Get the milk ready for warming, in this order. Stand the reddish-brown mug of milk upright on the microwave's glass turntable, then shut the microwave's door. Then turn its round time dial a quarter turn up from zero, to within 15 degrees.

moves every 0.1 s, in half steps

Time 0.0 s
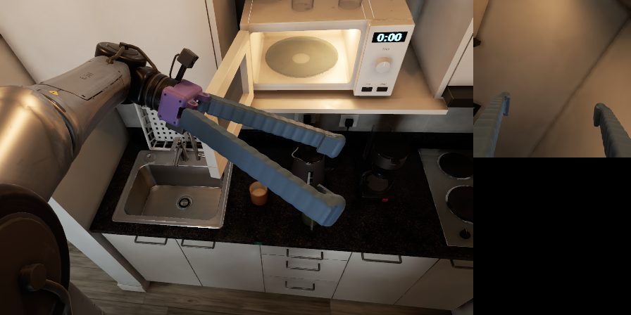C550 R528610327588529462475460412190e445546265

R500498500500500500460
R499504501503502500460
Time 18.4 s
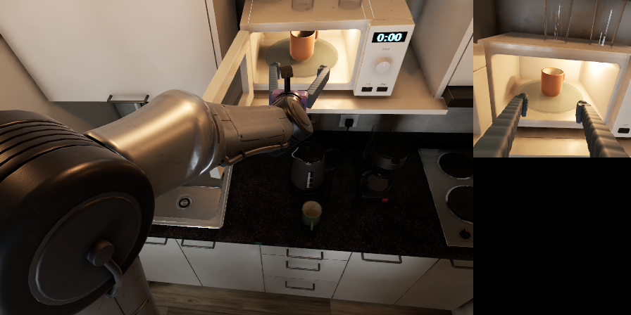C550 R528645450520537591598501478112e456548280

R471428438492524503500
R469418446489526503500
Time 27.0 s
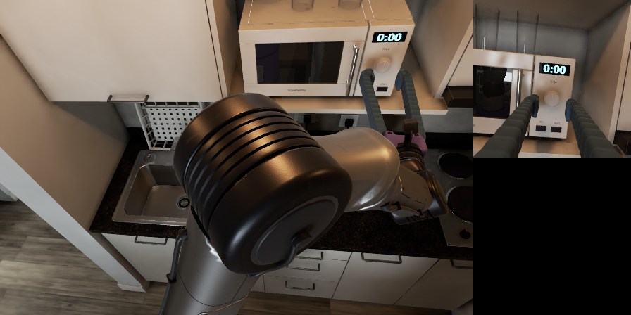C550 R583643432518511598598501482062e495558290

R513490555513492496500
R506494548511496497500
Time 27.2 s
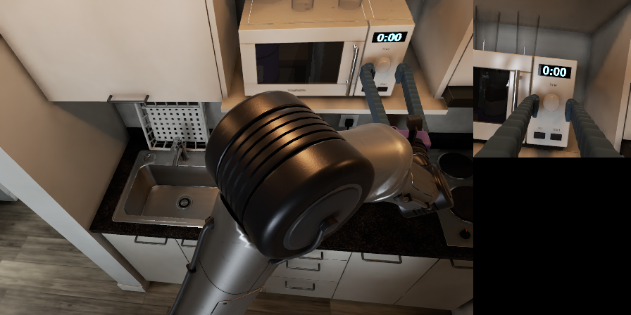C550 R585642439514506599599500486062e501562295

R504496535511496497500
R506496525510498499500
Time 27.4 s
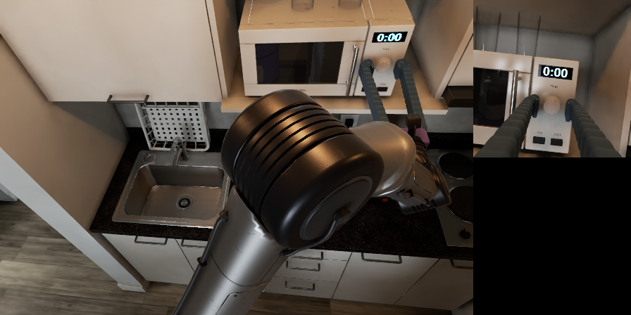C550 R586642443512502599599500488062e505564298

R503498514
R499496510503500500500
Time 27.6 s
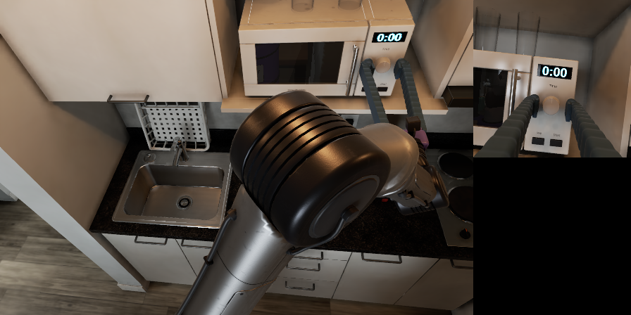C550 R586642443512500599599500488062e507566300

hold
hold
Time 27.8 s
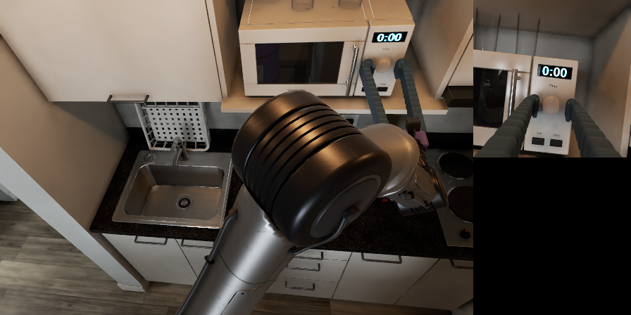C550 R586642443512500599599500488062e507566300

R497494506500500500490
R496494504500500500490
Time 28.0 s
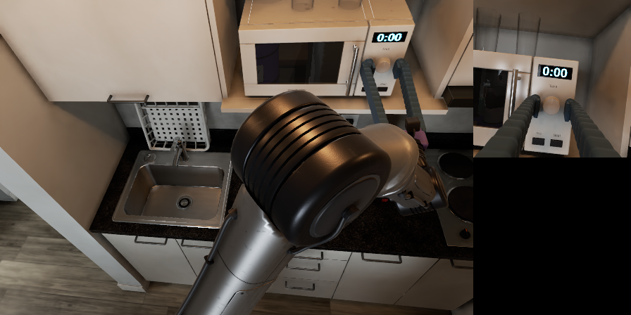C550 R585642443512500599599500488053e507566300

R497496503500500500475
R500496503500500503500
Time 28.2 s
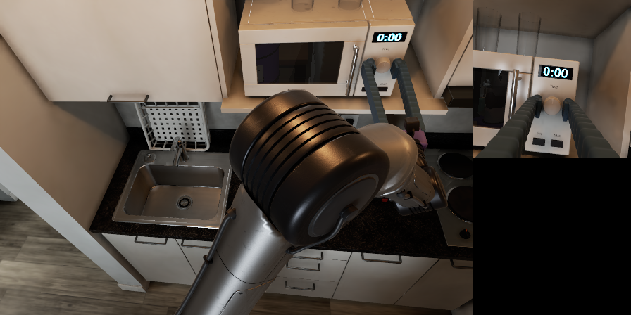C550 R585642443512500599599500488041e507566300

R500496503501500516500
R501496504504500533500
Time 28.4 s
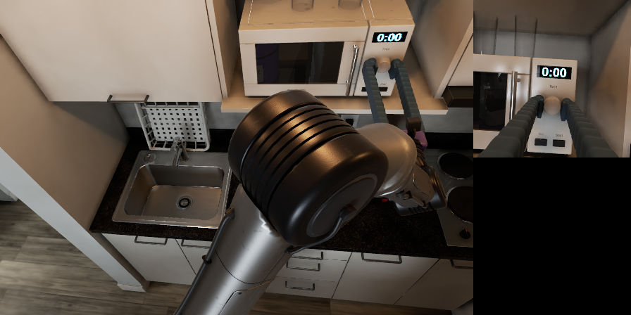C550 R585642443512500599599508488040e507566300

R501496504507500552500
R501496504507500566500
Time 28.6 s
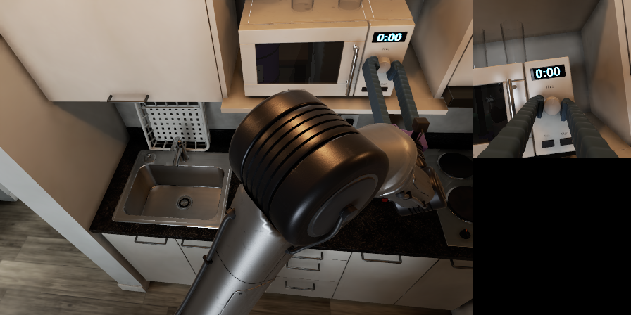C550 R585642443512500599595530489040e507566300

R501496504507500575490
R503496503509500579500
